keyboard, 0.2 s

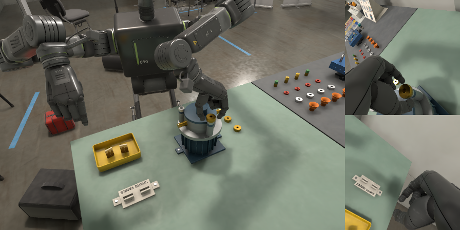R -249 369 436, 1 100 0, 42 0 -91, 7, tips 15 31 124, 15 63 125, 6 44 74, -10 40 66, -22 39 60. L 93 435 499, 0 100 0, -100 0 -10, 21, tips 15 -22 125, 15 -72 125, 7 -43 74, -10 -40 66, -21 -39 60. Base. Camera 1417, -3 65 76, 100 5 0

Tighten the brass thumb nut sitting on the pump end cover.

L> f1 q21
